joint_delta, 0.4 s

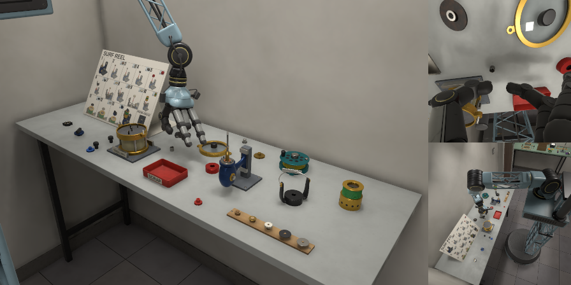R joints -25 81 -27 96 65 33 55, 615 26 70, -18 0 -98, -18 -98 4, 25, tips 0 -25 157, 30 125 157, 0 23 160, -30 125 157. Torso joints 872. Base. Camera -221 -830 619, 70 56 -44, 63 -78 0

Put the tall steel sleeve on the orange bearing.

R480529489469514518572499t500501500i500500500m500500500r500500500 B500500500
